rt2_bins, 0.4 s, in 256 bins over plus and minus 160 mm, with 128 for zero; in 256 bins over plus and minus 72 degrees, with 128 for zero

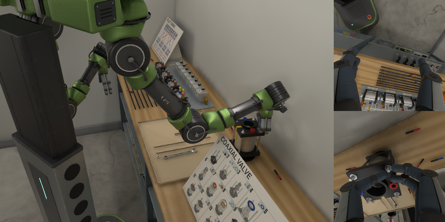R 576 -511 1031, 0 0 -100, -81 -59 1, 5, tips 0 -12 129, 12 12 132, -12 7 129. L 414 319 1041, 0 0 -100, 42 91 0, 126, tips 0 75 145, 12 -74 147, -12 -74 147. Base. Camera -461 -785 1780, 66 51 -55, 61 -79 1

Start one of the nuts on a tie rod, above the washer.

0 135 163 165 128 127 134 213 128 124 128 128 132 127 128 135 129 128 128 128 128 128 128 0 128 128 128 128 128 128 128 128 128 128 128 128
